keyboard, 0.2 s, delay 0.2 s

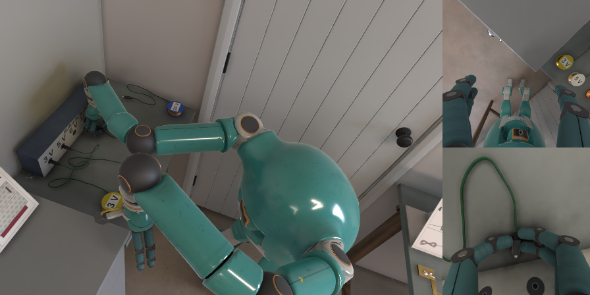R -259 986 856, 0 100 0, -48 0 -88, 7, tips 0 -13 130, 12 10 131, -12 12 131. L -40 713 330, 0 100 0, -39 0 92, 126, tips 0 75 145, 12 -74 147, -12 -74 147. Base. Camera 986, 16 75 65, 98 -21 0

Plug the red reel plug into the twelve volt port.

R> x7 thumb 0 8 -5 index 0 -7 -4 middle 0 -6 -4
